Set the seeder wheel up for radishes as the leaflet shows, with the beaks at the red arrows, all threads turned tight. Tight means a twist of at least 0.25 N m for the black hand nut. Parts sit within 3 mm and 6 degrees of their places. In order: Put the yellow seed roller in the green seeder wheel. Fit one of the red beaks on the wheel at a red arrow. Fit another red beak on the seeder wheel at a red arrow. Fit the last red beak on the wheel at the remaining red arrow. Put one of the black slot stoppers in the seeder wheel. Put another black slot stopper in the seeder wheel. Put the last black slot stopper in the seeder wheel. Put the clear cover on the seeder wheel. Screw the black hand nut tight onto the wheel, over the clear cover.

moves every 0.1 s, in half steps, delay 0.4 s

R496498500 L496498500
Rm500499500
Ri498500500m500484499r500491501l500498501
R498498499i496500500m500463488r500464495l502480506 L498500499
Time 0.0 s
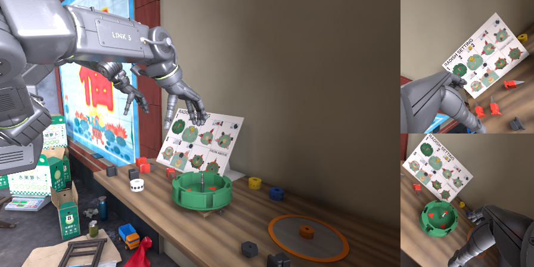C513 R486527398500600500570500571081t513490603i518589604m503590605r489590602l476588586e429489319 L433532492500600500430500429081t513510603i518411604m503410605r489410602l476412586e348473506

Ri496500500m501453468r502447473l505455497
Ri497500500m502465463r502457456l506449473
Rm501485474l503469461
Rm501496489l502490471
Rm500499495l500500486 L496498500
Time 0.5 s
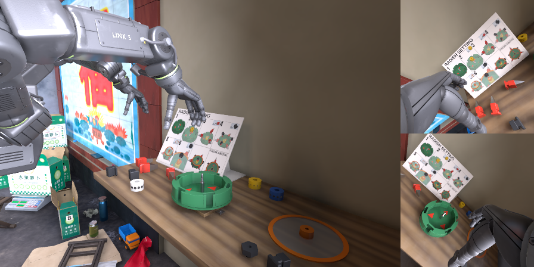C513 R486527398500600500570500571068t513490603i514589604m504552592r489553596l478565591e429489319 L433533492500600500430500429081t513510603i518411604m503410605r489410602l476412586e348473506

Rm500500496r500501496
Rr500500498l500500498 B503497500
Rr500500498l500500499 B510490500
Rr500500499 B519481500
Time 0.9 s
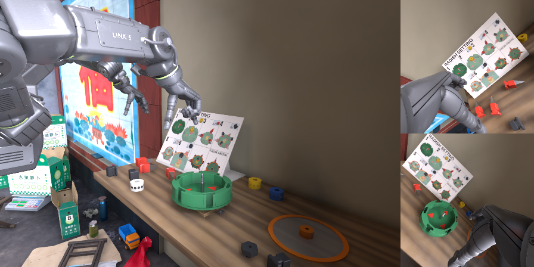C513 R486527398500600500570500571061t513489603i513589604m505536566r491533559l482532553e429489319 L433533492500600500430500429081t513510603i518411604m503410605r489410602l476412586e348473506

R506504500 B528472500
B535464500
B540459500
B543457500
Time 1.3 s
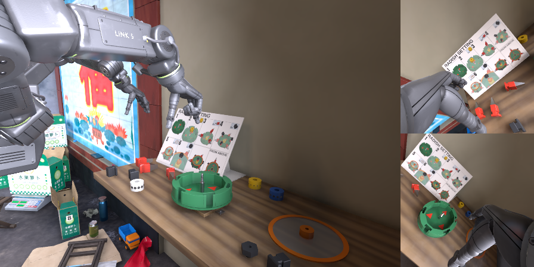C513 R490526398500600500570500571061t513489603i513589604m505537563r491533557l482532550e435489319 L437532492500600500430500429081t513510603i518411604m503410605r489410602l476412586e354473506

B543457500
B541459500
B537463500
B531469500
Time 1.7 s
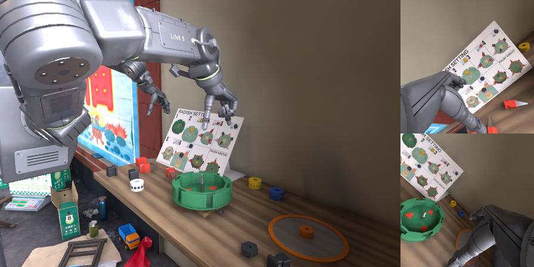C513 R516527398500600500570500571061t513489603i513589604m505537563r491533556l482532550e459489319 L463533492500600500430500429081t513510603i518411604m503410605r489410602l476412586e378473506

B523477500
B514486500
hold
hold
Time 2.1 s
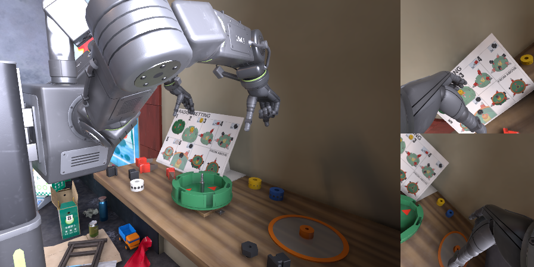C513 R540528398499600500570500571061t513489603i513589604m505537563r491533556l482532550e482489319 L487533492499600500430500429081t513510603i518411604m503410605r489410602l476412586e401473506

hold
hold
hold
hold
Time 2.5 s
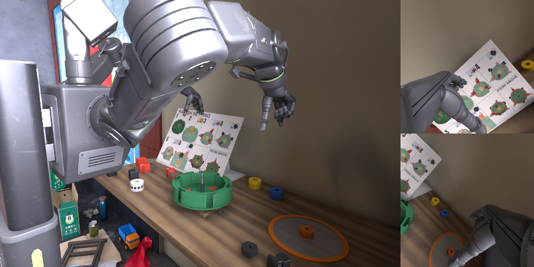C513 R544527398500600500570500571061t513489603i513589604m505537563r491533556l482532550e486489319 L491532492500600500430500429081t513510603i518411604m503410605r489410602l476412586e405473506

hold
hold
hold
hold
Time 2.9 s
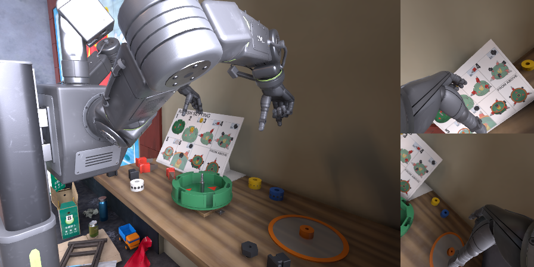C513 R544527398500600500570500571061t513489603i513589604m505537563r491533556l482532550e487489319 L491533492500600500430500429081t513510603i518411604m503410605r489410602l476412586e406473506

hold
R500514517502500501500t500504501i500497501
R501530537t500505501i500496501
R505554566503500503500
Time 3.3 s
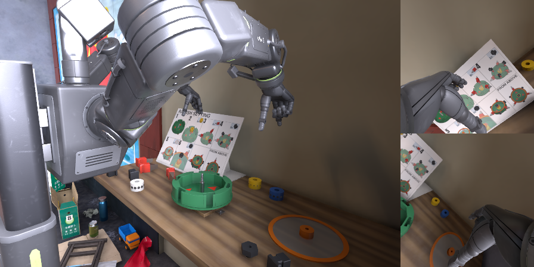C513 R544527398500600500570500571061t513489603i513589604m505537563r491533556l482532550e487489319 L491532492500600500430500429081t513510603i518411604m503410605r489410602l476412586e406473506

R512574588506500507500t500504501i500496501
R514590606508500507500t500514502i500486502m500500499r500501498l501501499
R516598617512500509500t500503500i500497500r500501499l501500500e603536573
R517602620512500509500t500509501i500491501l501500500e597524588
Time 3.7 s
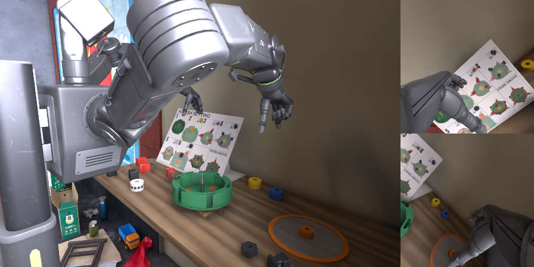C513 R544531403499600501570500571054t513494604i513585605m505537563r491533556l482532550e491489321 L491532492500600500430500429081t513510603i518411604m503410605r489410602l476412586e406473506

R516604621514500509500t501524499i501477499m500500497r500500498l500500498e587502605
R516606623515500512500t500496499i500504499m500500501r500499500l500500501e577488620
R513606625515500512500m500500501r500500501l500500501
R514608627515500512500r500500501l500500501
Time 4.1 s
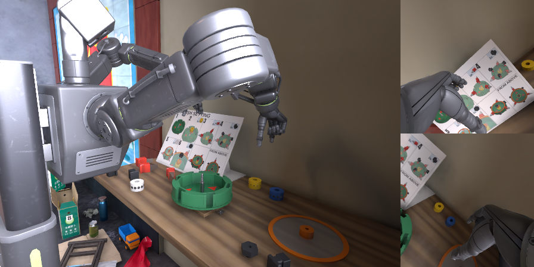C513 R548546421494600504570501571043t513502605i513577606m505537562r491534555l482533550e507493333 L491533492500600500430500429081t513510603i518411604m503410605r489410602l476412586e406473506

R513608626514500509500
R512604622514500509500i500501500
R510596615512498509500
R507580596511498506500
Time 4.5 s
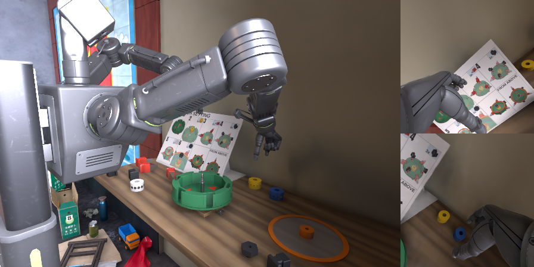C513 R551563441488599511571501571046t513500605i513579605m505537562r491534556l482533550e519491353 L491532492500600500430500429081t513510603i518411604m503410605r489410602l476412586e406473506

R504560574
R503538548506500502500
R502520529
hold
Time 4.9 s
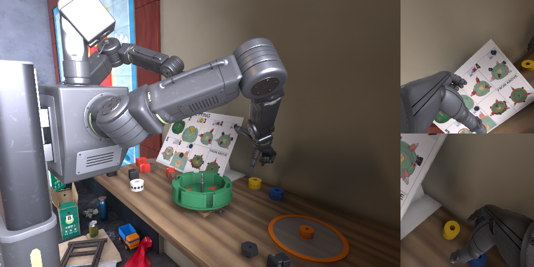C513 R553580460482597516570501571049t513498604i513581605m505537562r492534555l482533550e526496376 L491533493500600500430500429081t513510603i518411604m503410605r489410602l476412586e406473506

hold
hold
hold
hold
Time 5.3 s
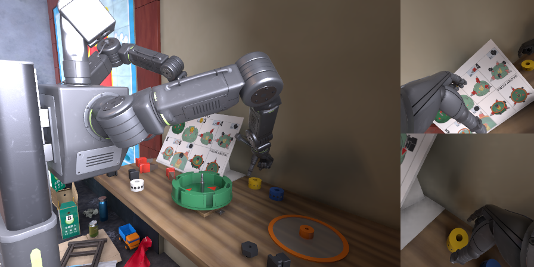C513 R554585466481597518570501571049t513498604i513580605m505537562r492534555l482533550e527499383 L491532492500600500430500429081t513510603i518411604m503410605r489410602l476412586e406473506

hold
R494498498
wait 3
R496498500
hold
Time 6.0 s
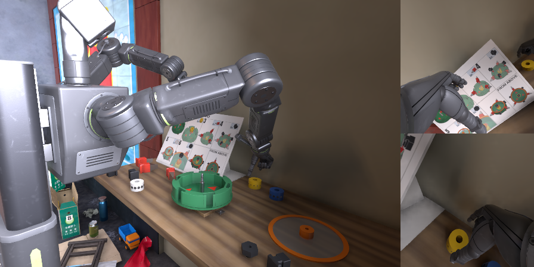C513 R554585466481597518570500571049t513498604i513580605m505537562r492534555l482533550e527499383 L491532492500600500430500429081t513510603i518411604m503410605r489410602l476412586e406473506

hold
R498512499501500498500
R501528498
R501544498
R500552500e509536516
R500548500e505524526
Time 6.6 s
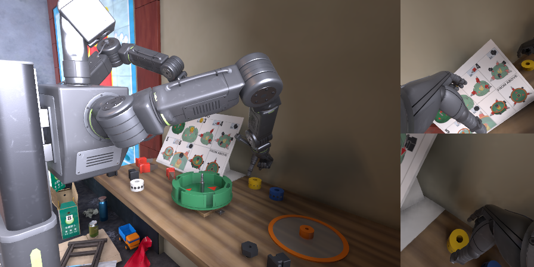C513 R553585466481597518570500571049t513498604i513580605m505537562r492534555l482533550e527499383 L491532492500600500430500429081t513510603i518411604m503410605r489410602l476412586e406473506

R498538499e501510532
R496524499e498502527
hold
hold
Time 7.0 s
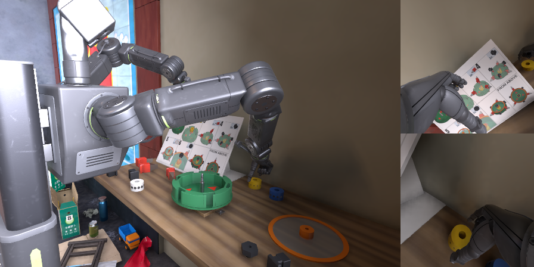C513 R554593466482597518570500571049t513498604i513580605m505537562r492534555l482533550e529505385 L491532492500600500430500429081t513510603i518411604m503410605r489410602l476412586e406473506

hold
hold
hold
Rt500506500i500495500
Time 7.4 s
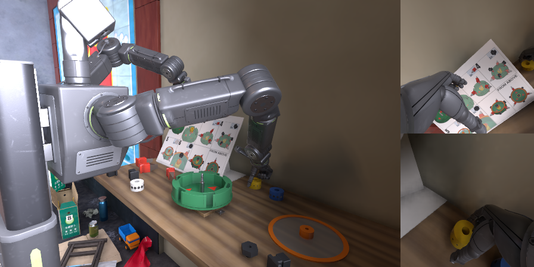C513 R554596466482597518570500571049t513498604i513580605m505537562r492534555l482533550e529505387 L491533492500600500430500429081t513510603i518411604m503410605r489410602l476412586e406473506

Rt500512500i500489500
Rt500512500i500489500
Rt500511500i500489500
Rt500503500i500497500
Rt500507499i500493499m500500498r500500498l500500498
Rt501512499i501488499m500500497l501500498
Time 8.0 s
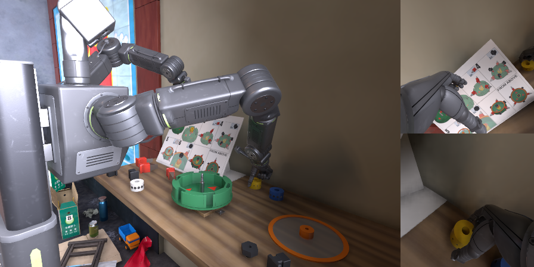C513 R554596466482597518570500571037t513505604i513573606m505537562r492534555l482533550e529505387 L491532492500600500430500429081t513510603i518411604m503410605r489410602l476412586e406473506

Rr500500497
R496486500t500515498i501486498m500500497l501501498
R496466500t500515498i501486498r500500498
R496448500500498500500m500500497r500500498l500500498
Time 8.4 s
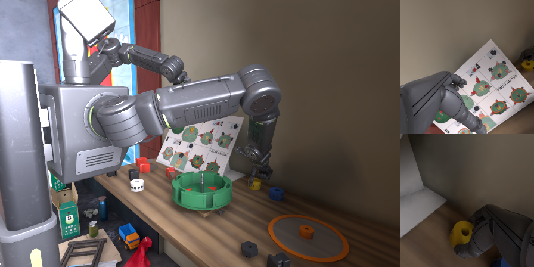C513 R554596466482597518570500571029t513511604i513568605m505537561r492534554l482533549e529505387 L491532492500600500430500429081t513510603i518411604m503410605r489410602l476412586e406473506

R493440497498492499500r500500498l500500498e470426534
R493438495499488497500e475438514
R493438495501486498500m501500498r500500498l500500498e493474474
R482440491500478500500e510514427
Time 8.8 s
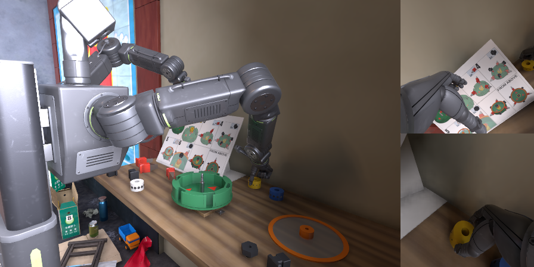C513 R554593466482597518570500571028t513512604i512567605m505537558r492534552l482534547e527501388 L491533492500600500430500429081t513510603i518411604m503410605r489410602l476412586e406473506

R453436476499460502500e519546386
R427436460499440502500m500501498r500501498l500501499e517562368
R411442447500428500500e507556379
R400454441502420501500e499542406
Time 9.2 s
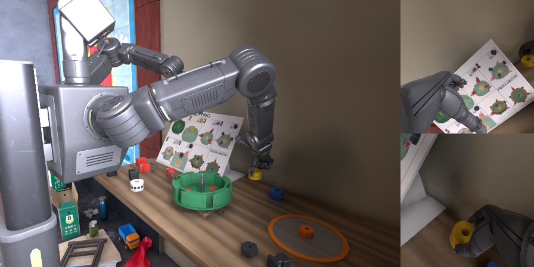C513 R554583466482597517566499575028t513511604i513567605m505537555r492534550l482534545e525494386 L491533493500600500430500429081t513510603i518411604m503410605r489410602l476412586e406473506

R396464442502416501500e495532428
R395470444501416503500e494522449
R395474444499416502500
R393476443499416502500r500501500l500501499
